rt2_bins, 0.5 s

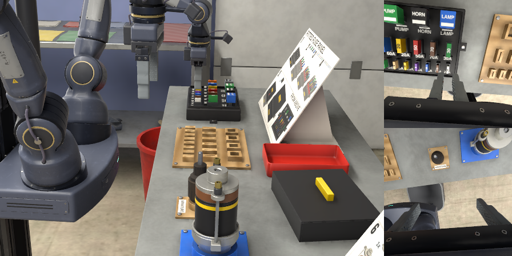R 325 -329 291, 0 0 -100, 0 -100 0, 110. L 389 285 112, 0 0 -100, 5 -100 0, 16. Base. Camera 477 -1353 596, -6 93 -36, 100 7 2

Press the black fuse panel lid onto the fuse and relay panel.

0 128 129 128 128 128 128 0 127 130 129 128 128 128 218 129 125 127
